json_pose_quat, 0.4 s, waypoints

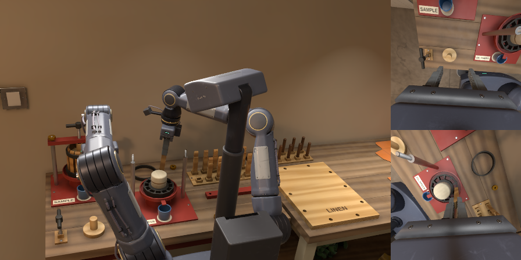R 471 35 204, 3 10 -99, 93 -37 -1, 7. L 331 285 211, 0 0 -100, -1 -100 0, 62. Base. Camera -809 387 988, 83 -30 -46, -31 -95 7
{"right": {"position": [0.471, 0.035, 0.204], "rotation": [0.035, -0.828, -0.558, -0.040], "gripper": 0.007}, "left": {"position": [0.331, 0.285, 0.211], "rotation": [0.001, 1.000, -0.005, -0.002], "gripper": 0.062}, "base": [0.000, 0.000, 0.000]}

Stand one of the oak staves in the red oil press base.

{"right": {"position": [0.468, 0.045, 0.183], "rotation": [0.035, -0.797, -0.602, -0.044], "gripper": 0.000}}
